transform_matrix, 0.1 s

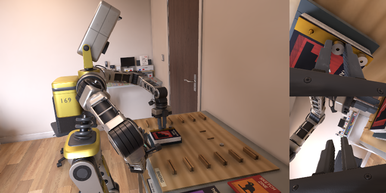R 270 -113 148, 31 93 19, 57 -3 -82, 13. L 412 67 86, 0 0 -100, 95 32 0, 21. Base. Camera 112 -1045 604, 17 95 -27, 98 -20 -5
right matrix: 0.757 0.573 0.315 0.270 -0.364 -0.030 0.931 -0.113 0.543 -0.819 0.186 0.148; gripper: 0.013
left matrix: -0.324 0.946 0.001 0.412 0.946 0.324 -0.002 0.067 -0.002 0.000 -1.000 0.086; gripper: 0.021
base: 0.000 0.000 0.000

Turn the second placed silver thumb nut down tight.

right matrix: 0.757 0.573 0.315 0.270 -0.364 -0.031 0.931 -0.113 0.543 -0.819 0.186 0.148
left matrix: 0.154 0.988 0.000 0.412 0.988 -0.154 -0.002 0.067 -0.002 0.000 -1.000 0.086; gripper: 0.016
